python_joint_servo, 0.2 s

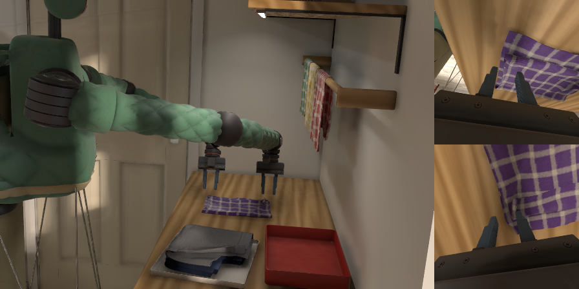R joints 79 -14 -103 43 86 -88 -15, 855 276 860, -6 -23 -97, -96 27 0, 34. L joints 61 70 -83 111 98 -64 -72, 626 353 860, -11 -43 -90, 96 -27 1, 34. Torso joints 752. Base. Camera 251 -1641 1529, 19 95 -23, 98 -18 5
right.servo_j([1.384, -0.247, -1.797, 0.756, 1.503, -1.541, -0.264])
right.gripper.move(0.034)
left.servo_j([1.061, 1.216, -1.447, 1.940, 1.708, -1.117, -1.250])
left.gripper.move(0.034)
torso.move(0.752)
base.move(0.000, 0.000, 0.000)

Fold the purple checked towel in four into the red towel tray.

right.servo_j([1.385, -0.236, -1.796, 0.778, 1.503, -1.538, -0.253])
left.servo_j([1.064, 1.213, -1.448, 1.939, 1.700, -1.121, -1.243])
